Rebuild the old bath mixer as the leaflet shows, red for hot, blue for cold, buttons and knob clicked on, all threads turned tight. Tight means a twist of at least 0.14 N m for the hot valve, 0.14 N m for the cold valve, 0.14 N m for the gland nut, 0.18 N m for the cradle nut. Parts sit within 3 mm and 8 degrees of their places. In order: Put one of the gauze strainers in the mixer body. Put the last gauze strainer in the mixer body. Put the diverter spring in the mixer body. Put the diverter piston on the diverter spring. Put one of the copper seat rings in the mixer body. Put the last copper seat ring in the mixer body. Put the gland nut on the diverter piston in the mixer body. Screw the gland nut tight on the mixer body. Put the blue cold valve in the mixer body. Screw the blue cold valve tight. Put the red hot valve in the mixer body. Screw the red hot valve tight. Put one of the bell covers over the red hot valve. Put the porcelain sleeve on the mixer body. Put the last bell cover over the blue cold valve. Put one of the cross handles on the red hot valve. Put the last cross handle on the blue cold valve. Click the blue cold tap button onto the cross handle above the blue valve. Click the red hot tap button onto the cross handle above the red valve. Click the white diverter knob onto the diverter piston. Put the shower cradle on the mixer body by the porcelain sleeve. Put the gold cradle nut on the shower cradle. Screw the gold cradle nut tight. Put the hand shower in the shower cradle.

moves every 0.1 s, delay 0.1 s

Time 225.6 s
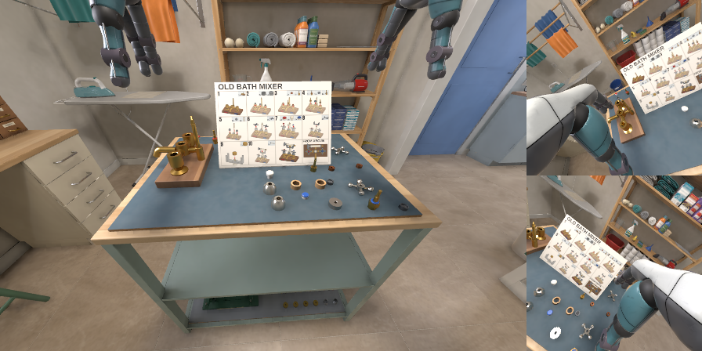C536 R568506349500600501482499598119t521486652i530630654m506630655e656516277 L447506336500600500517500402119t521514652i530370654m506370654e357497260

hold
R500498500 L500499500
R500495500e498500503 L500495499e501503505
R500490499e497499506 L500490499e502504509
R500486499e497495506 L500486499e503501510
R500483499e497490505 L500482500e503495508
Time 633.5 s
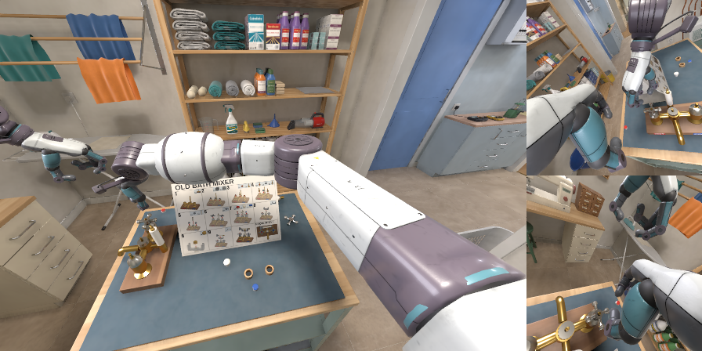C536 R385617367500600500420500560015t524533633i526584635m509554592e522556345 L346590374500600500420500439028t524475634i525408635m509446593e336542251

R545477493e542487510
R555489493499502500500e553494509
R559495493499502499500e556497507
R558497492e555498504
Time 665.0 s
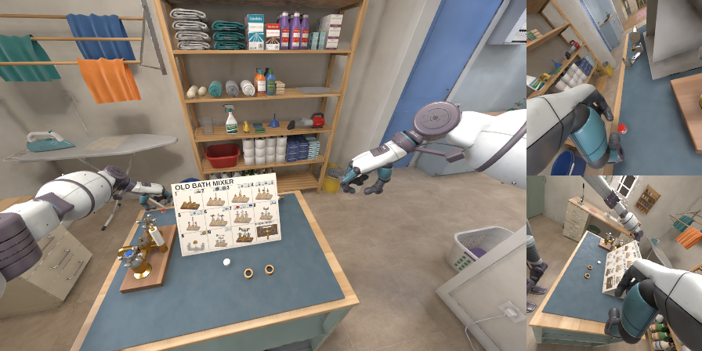C536 R577591352500600500401500512013t524535634i526582636m509554593e668545262 L367664411499600500421500439015t524467634i526417635m508446593e369577295

R513498502500502499500
hold
R502500500
R500500500500500500500
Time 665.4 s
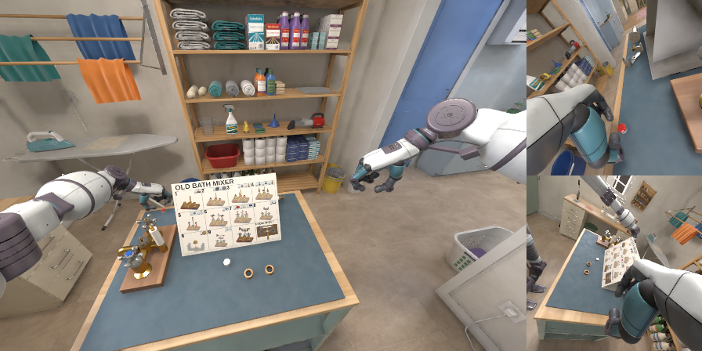C536 R583590352500600500401500515013t524535634i526582636m509554593e669545258 L367664411499600500421500439015t524467634i526417635m508446593e369577295

hold
hold
L506507500
L511514500
L510520499
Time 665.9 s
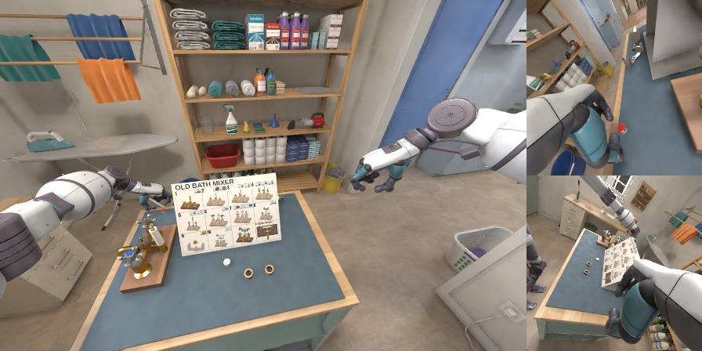C536 R584590352500600500401500515013t524535634i526582636m509554593e669545258 L367665411499600500421500439015t524467634i526417635m508446593e369577295

L504519500
L500516500
L500510500
L500505499
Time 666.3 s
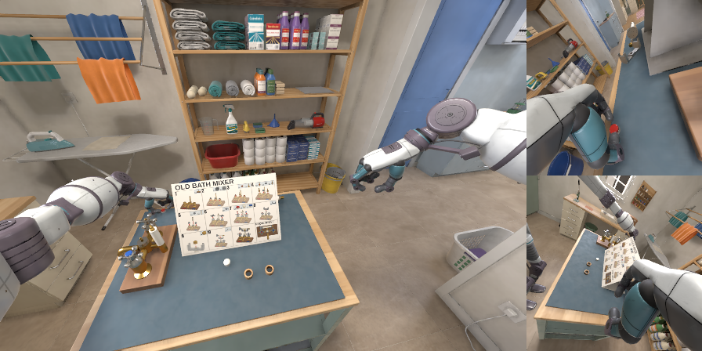C536 R584590352500600500401500515013t524535634i526582636m509554593e669545258 L370672411500600500421500439015t524467634i526417635m508446593e373582296

hold
hold
Li500500502
hold
L500502499t500498500i500502501
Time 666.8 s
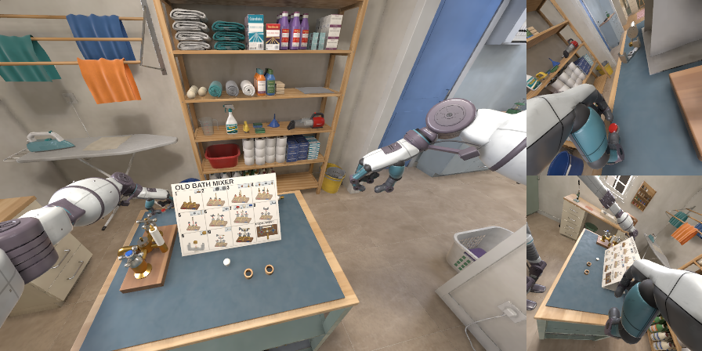C536 R583590352500600500401500515013t524535634i526582636m509554593e669545259 L370673411500600500421500439015t524467633i526417634m508446593e373582297

L499498499t500497499i500501500m500500499
L499497499t500495498i500503499m500500496
L499497500t501494498i501505499
Lm500500496
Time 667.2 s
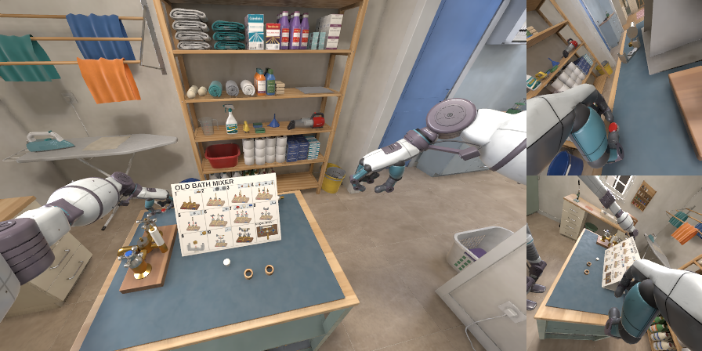C536 R584590352500600500401500515013t524535634i526582636m509554593e669545258 L370672410499600500421500439011t524464633i526419634m508446592e372581295

Lt500503501i500499501m500500503
Lt499501502i499501502
Lt499500502i500503502
Lt499497501
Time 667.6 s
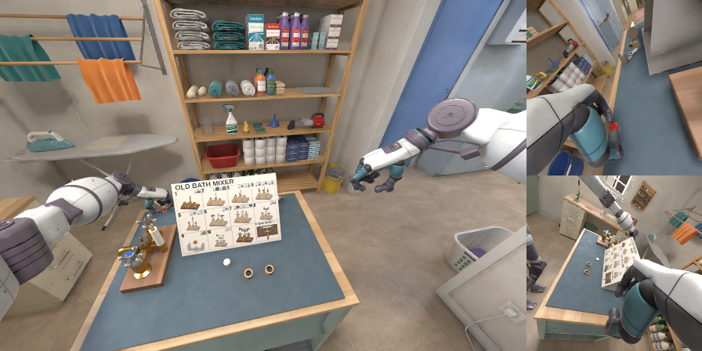C536 R583590352500600500401500515013t524535634i526582636m509554593e669545258 L370672411499600500421500439009t525463632i526421635m508446591e372581296

Lt500495500i501505500
Lt500499499i500501499
Lt501497498i501503498m500500498
Lt501495497i501506496m500501496
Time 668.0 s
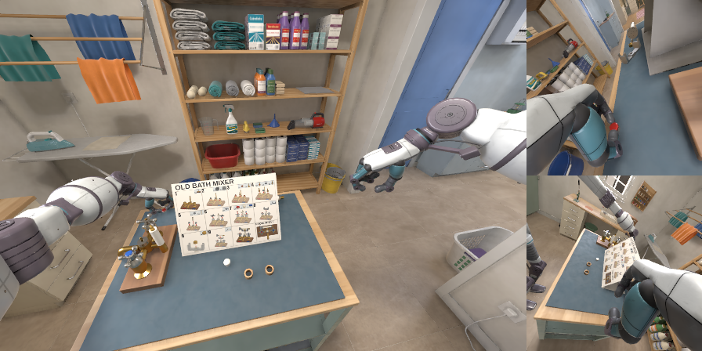C536 R584590352500600500401500515013t524535634i526582636m509554593e669545258 L370672411499600500421500439005t524460634i527424636m508446592e372581296

Li501506497
Lt501494498m500500496
Lm500500496
Lm500500496
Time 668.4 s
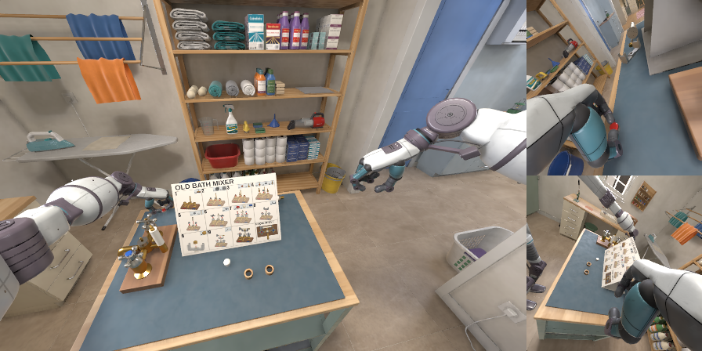C536 R584590352500600500401500515013t524535634i526582636m509554593e669545258 L370672411499600500421500439004t524460633i527425635m508446588e372581296

Lm500500496
hold
L500500500i501506498m500500496
L500496500500500499500
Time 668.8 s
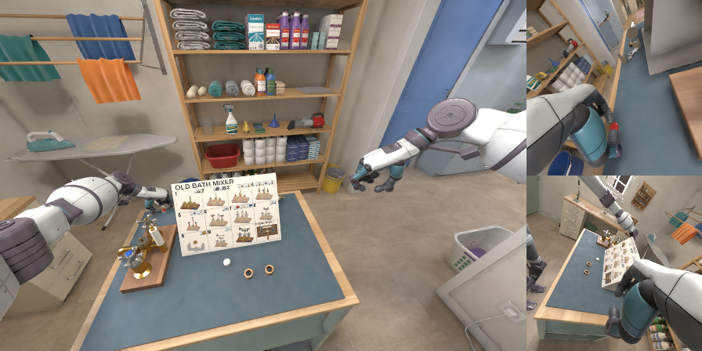C536 R583590352500600500401500515013t524535634i526582636m509554593e669545258 L370672411499600500421500439004t524460633i527425635m508446583e372581296

L500491500m500499497
L500481500500499499500
L500473500e485481493
L499462499500498500500t501493497m500499499
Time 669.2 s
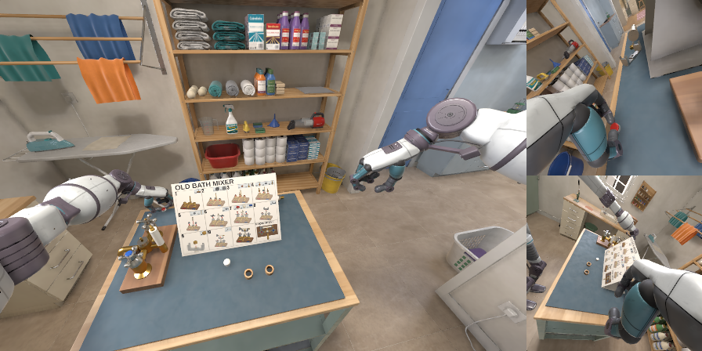C536 R584590352500600500401500515013t524535634i526582636m509554593e669545258 L370669411500600500421500439004t524460633i527426635m509446580e370580294

L501456496500497500500
L503453487500496500500
L506455478500496500500e464469466
L509462466500496500500e462470458
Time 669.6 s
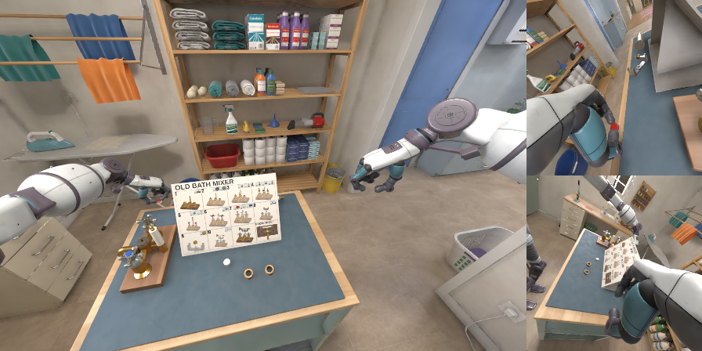C536 R583590352500600500401500515013t524535634i526582636m509554593e669545258 L371651408500600500424500435004t524460633i527426635m508444579e359569287

L513469458499495499500e464474453
L514474454499494499500e467478451
L515475454500494499500e472480451
L514476453500495499500e476481452
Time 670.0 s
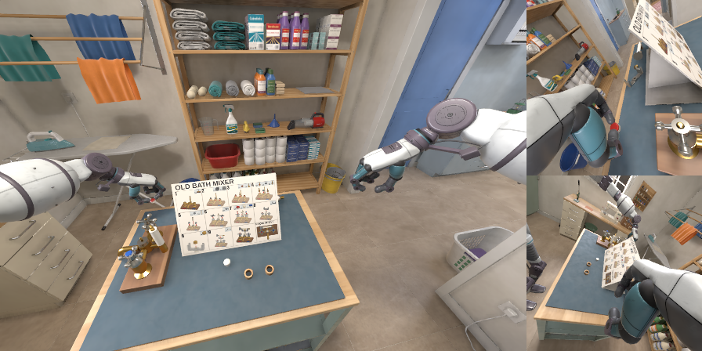C536 R584590352500600500401500515013t524535634i526582636m509554593e669545258 L375639395499600500428499431004t524460633i527426635m508444579e344557269

L514477453499495499500e479483454
L513482456499495499500e483487458
L512487461499495499500e487491463
L508497474e492496474
